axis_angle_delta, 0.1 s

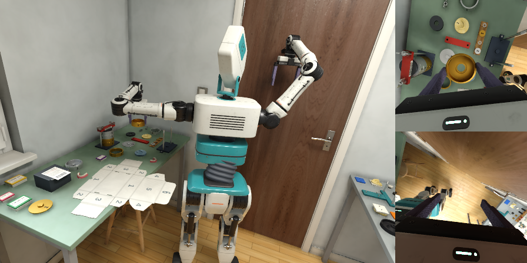R 332 -384 1358, 0 0 -100, 0 -100 0, 128. L 387 546 1008, 17 1 -99, 5 -100 0, 92. Base. Camera -1083 175 1566, 93 -3 -38, 0 -100 9

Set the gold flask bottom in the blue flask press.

right position: -0.1 -0.1 0.0; rotation: 0.90 -0.44 0.02 0.1
left position: 2.2 -4.3 -0.7; rotation: 0.00 0.00 -1.00 9.0; gripper: 8.4
base: 0.0 0.0 0.0
